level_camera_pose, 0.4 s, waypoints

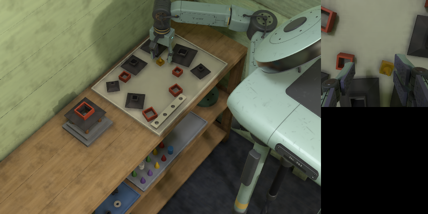R -4 1394 1260, 0 100 0, -88 0 48, 56. Base. Camera 2247, -1 81 58, 100 1 0
R499848565500600500412500548056 B500500500

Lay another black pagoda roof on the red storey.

R521856586500600500410500543056
